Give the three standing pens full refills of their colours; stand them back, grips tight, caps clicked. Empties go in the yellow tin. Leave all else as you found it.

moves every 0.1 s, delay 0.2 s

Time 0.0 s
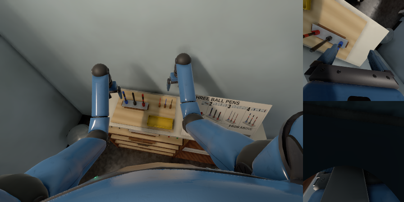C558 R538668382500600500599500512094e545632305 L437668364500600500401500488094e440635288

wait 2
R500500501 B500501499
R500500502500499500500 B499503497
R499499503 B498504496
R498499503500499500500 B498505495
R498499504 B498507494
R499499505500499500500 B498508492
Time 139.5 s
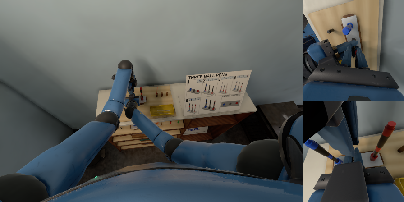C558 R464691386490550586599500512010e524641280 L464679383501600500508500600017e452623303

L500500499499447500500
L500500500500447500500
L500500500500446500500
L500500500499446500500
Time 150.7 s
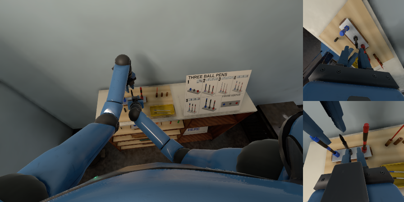C558 R475682376490557581599501512023e536646269 L461668378500600500556500583030e450627299

R521487500498501500500 L488506479499446500500
R514492500498501499500 L489509481500446500500
R507496500 L490516483500446500500
R502499500500500500500 L492523485499446500500
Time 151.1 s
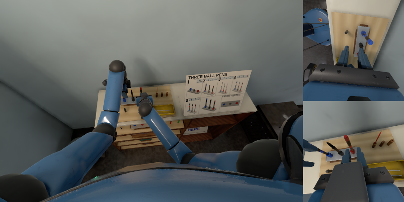C558 R486675375490561579599501512023e540647266 L455670368501600500477500597030e447633290

L494529488499446500500
L495532491499447500500
L496531493500451500500
L497527495500457500500
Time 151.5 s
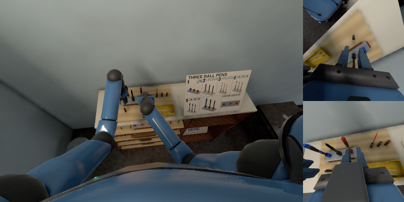C558 R487675375491561578599500512023e540647266 L452681362501600500413501549030e445638284

L498521495500468500500
L499514497500479500500
L500507498500489500500
hold
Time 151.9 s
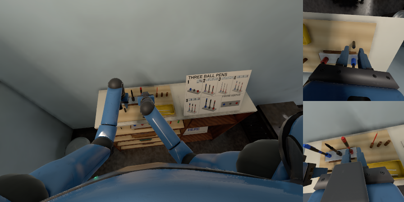C558 R487675375491561578599500512023e540647266 L451692360501600500400501494030e445639280

hold
L500499500
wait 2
L499508501500500501500
L499517501
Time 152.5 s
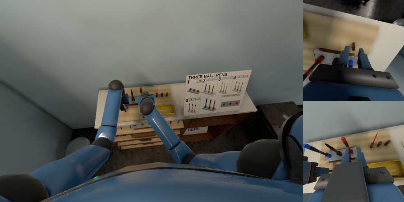C558 R487675375491561578599500512023e540647266 L451693360501600500401501488030e445639280

L500521500
L500520500
L500517500
L500513500
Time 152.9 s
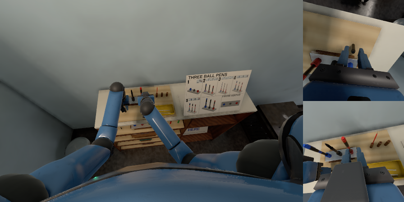C558 R487675375491561578599500512023e540647266 L451700360500600500401500488030e445639281

L500507500
hold
hold
L500499499500500500470
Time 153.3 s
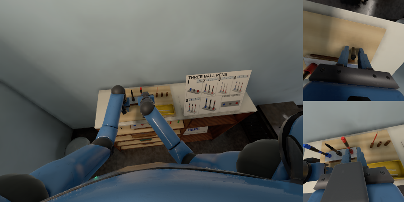C558 R487675375491561578599500512023e540647266 L451705360500600500401500488030e445639281

hold
L500500500
hold
hold
hold
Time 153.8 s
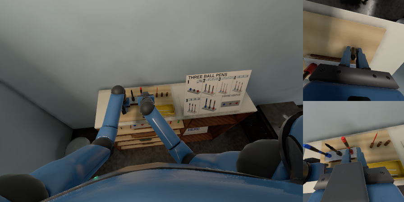C558 R487675375491561578599500512023e540647266 L451705360500600500401500488012e445639281

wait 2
L501487501
L501474502
L502462503
R501499499 L503454504
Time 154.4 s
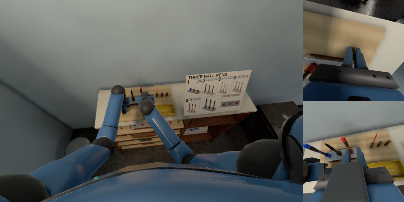C558 R487675375491561578599500512023e540647266 L451701361500600500401500488012e445639281

L503449504
L504448506
L508451513501500500500
L512457522
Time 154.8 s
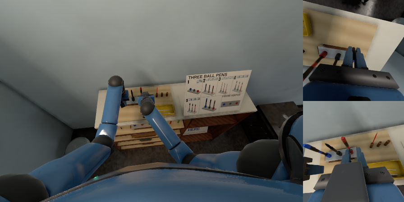C558 R487675375491561578599500512023e541647265 L452681362500600500401500488012e446637285

L518471531
L522485536499500500500
R500500501 L520493533499500500500
L515497526
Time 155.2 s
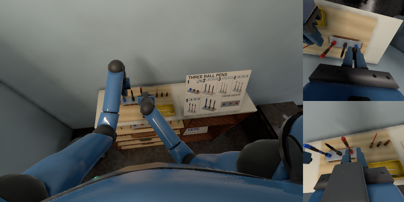C558 R487675375491561578599500512023e541647266 L458665373500600501401500488012e450627299

L508502515
L503506506
hold
hold
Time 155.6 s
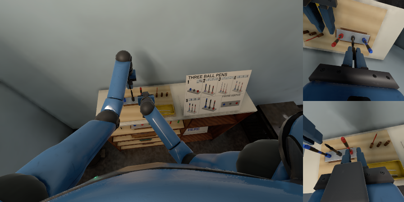C558 R487675375491561578599500511023e540647265 L464665382500600500401500488012e452621305

hold
L501501500
hold
L500503500
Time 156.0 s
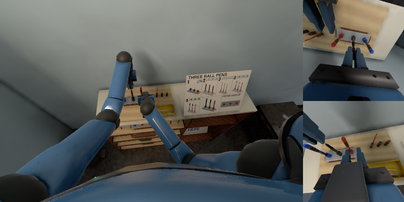C558 R487675375491561578599500512023e540647266 L464666383500600500401500488012e452621305

L500507500500501500500
L500512499
L500515499
L500516500
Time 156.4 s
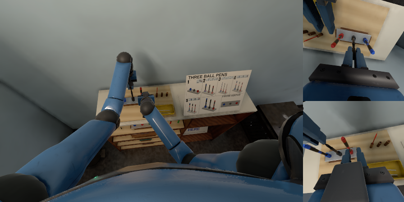C558 R487675375491561578599500512023e540647266 L464668383500600500401500489012e452622304

L500516501
L500513500
L500508499
L500506500
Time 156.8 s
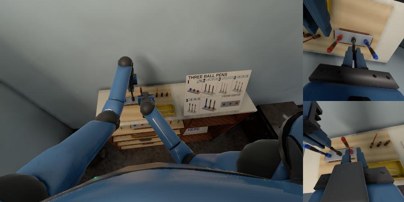C558 R487675375491561578599500512023e540647266 L464675383500600500401500489012e452622304

L500506500
L500506499
L500508499
L500508499
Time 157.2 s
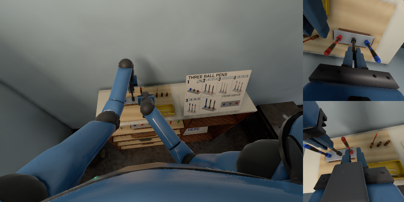C558 R487675375491561578599500512023e540647266 L464677383500600500401500489012e452622304

hold
hold
L500505500
L500502499499500500520
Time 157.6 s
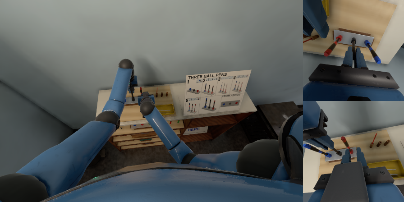C558 R487675376491561578599500512023e540647266 L464678383500600501401500489012e452622305

hold
L500502500
hold
hold
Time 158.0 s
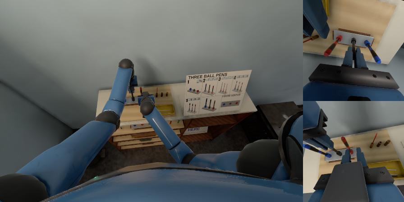C558 R487675375491561578599500512023e540647266 L464678383499600500401499489017e452622304

hold
R499501500500500500508 L500497500
R496509501502500500500 L500488500
R492518502505500500500 L501477500
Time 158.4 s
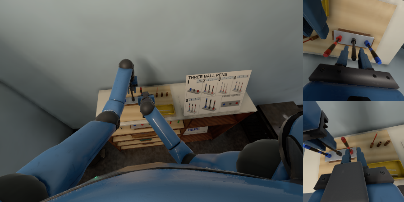C558 R487675375491561578599500512023e540647266 L464678383500600500401500489032e452622304

R489524502507500501500 L508470501
R488525503508500501500 L517470502
R490521503506500501500 L527481502
R493515502504500501500 L533494503
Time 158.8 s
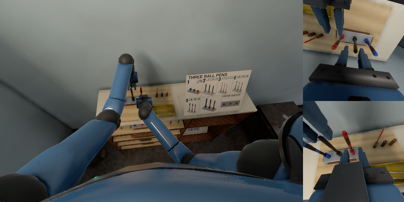C558 R483684377491554584599500511031e539647266 L468666383500600500401500489032e454620306

R497507501 L529500503
R499502499501499500500 L520501502
L510500501
hold
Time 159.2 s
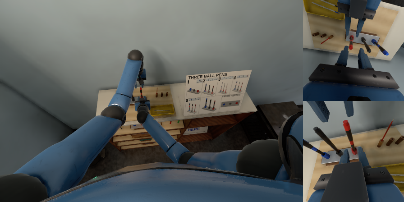C558 R481689377490550586599500512031e538647266 L479665384499600500401499489032e459616308

hold
hold
hold
hold
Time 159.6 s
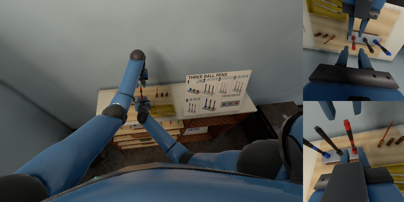C558 R481689377490550586599500512031e539647267 L480665384500600500401500489032e460616308

R500501508500501500500 L500509499
R499503516 L499518499500499499500
R498504519 L499522500
R497503518 L499521500
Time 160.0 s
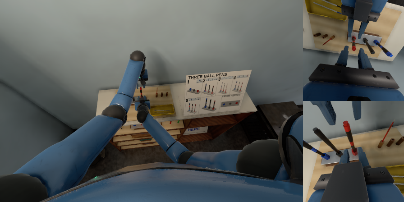C558 R481689381490550586599500511031e536646269 L480669384500600500401500488032e460617308

R498502515 L500518500
R499502511 L500514500
R500501506 L501507499
hold
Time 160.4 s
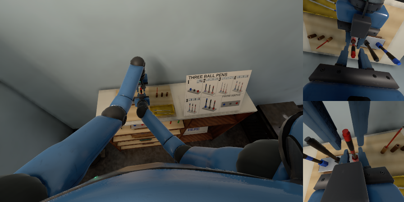C558 R480691387490550586599500511031e533644274 L480677384500600500401500488032e460617307

R500499499
R499499499500500500470 L500499500501500500468
hold
R500500500
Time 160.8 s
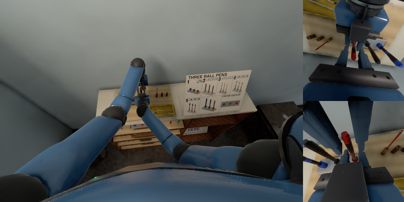C558 R480690388490550586599500511031e533644275 L480677384500600500401500488032e459617307

hold
hold
hold
hold
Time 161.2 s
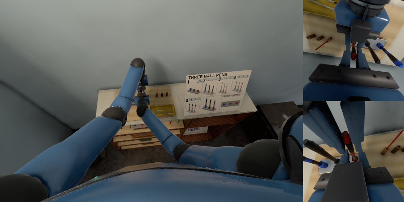C558 R480691388490550586599500511029e533644275 L480677384500600500401500488012e460618307

hold
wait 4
L500497500
L500493500
L500489500
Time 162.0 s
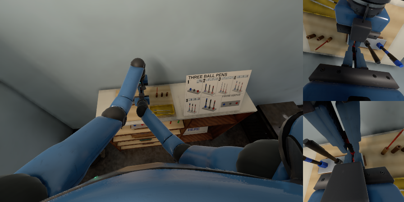C558 R480690388490550586599500511010e533644275 L480677384500600501401500488012e460618307

L500487500
L500483500
L500479500
L500481500
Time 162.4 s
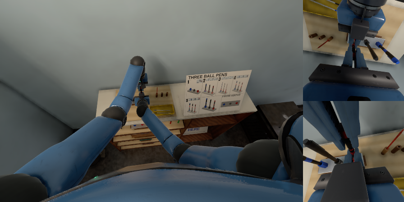C558 R480691388490550586599500511010e533644275 L480673384500600500401501488012e460617307

R500499500500500500516 L500485500
L500492500
hold
L500500499
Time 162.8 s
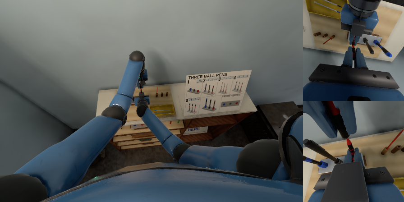C558 R480690388490550586599500511010e533644275 L480665385501600501401501488012e460617307

R500500500
hold
hold
hold
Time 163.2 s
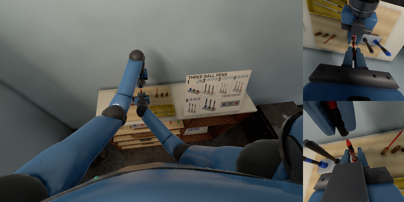C558 R480690388490550586599500511026e533644275 L480665384500600500401500488012e460617307

R502497490499500500500
R505493480498500499496
R513488476496500499500
R522482478495500500500 L499499497
R532479486495500500500 L494500488
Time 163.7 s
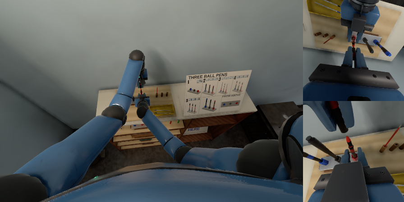C558 R482688382491552585599500511026e537646269 L480665384500600500401501488012e460617307

R537478495496500499500 L488502478
R534480500496501499500 L481506467
R528483500496501499500 L477511460
R521487500497500499500 L479525464
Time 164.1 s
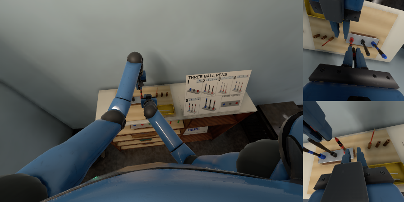C558 R495679377491558581599500511022e544648262 L476665378501600501401501488012e456626299

R515492499 L485540474
R508496500 L492550485
L496553492
L498549495
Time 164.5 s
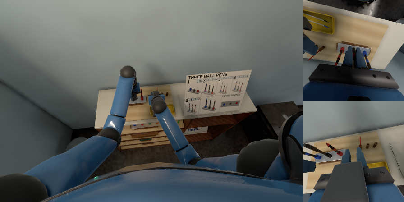C558 R504675377491561578599500511022e546648261 L469679364501600500401501488012e452636287

L498542497
L498531497
L499520498500500500500
L500513499
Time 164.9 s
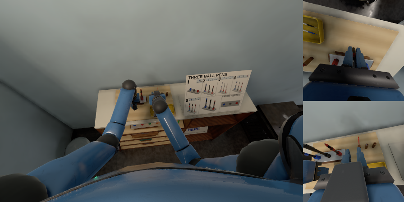C558 R504675377491561578599500511022e546648260 L467699362500600500401500488012e451637283

L500509500500500500514
L500505500
hold
hold
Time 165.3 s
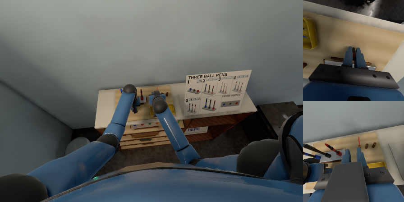C558 R504675377491561579599500511022e546648261 L467705362500600500401500488012e451637284

hold
hold
L500487500
L500475500500503500500
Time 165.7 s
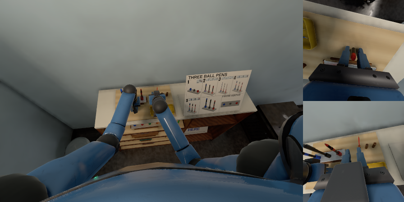C558 R504675377491561579599500511022e546648261 L467705362500600500401500488026e451637284

L501468501500516500500
L502467503500531500500
L503467505500543500500
L503468506500551500500
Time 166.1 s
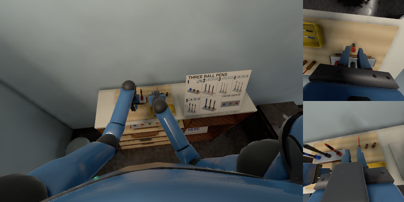C558 R504675377491561579599500511022e546648261 L467692362500600500401500513026e451637284

L503469506500554500500
L504469506500554500500
L504470507500554501500
L505473508500555501500
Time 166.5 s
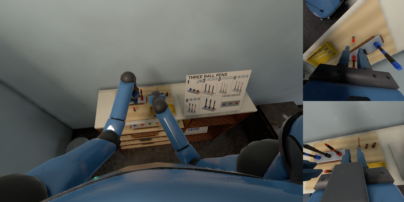C558 R504675377491561579599500511022e546648261 L469678365501600500439500579026e452634288

L507478511500555500500
L508483514500554500500
L509489516500554500500
L510494517500554500500
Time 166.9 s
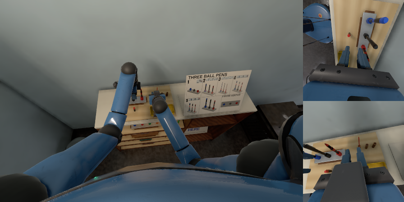C558 R504675377491561579599500511022e546648261 L472668370500600500518500598026e454630294

L511497519500555500500
L511500521500554500500
L511501520501549500500
L510500517501543500500
